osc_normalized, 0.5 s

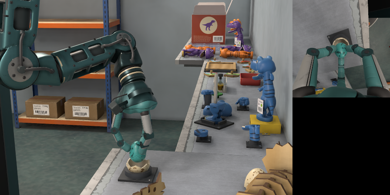R 264 89 78, 1 1 -100, -65 76 0, 30, tips 0 -24 152, 19 11 152, -21 12 152. Base. Camera 462 -888 457, -17 95 -25, 98 17 -1

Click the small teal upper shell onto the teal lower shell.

[0.001, -0.002, -0.130, -0.002, 0.003, 0.013, 0.57, 0.000, -0.095, 0.038, 0.126, 0.069, 0.063, -0.120, 0.069, 0.057, 0.000, 0.000, 0.000]
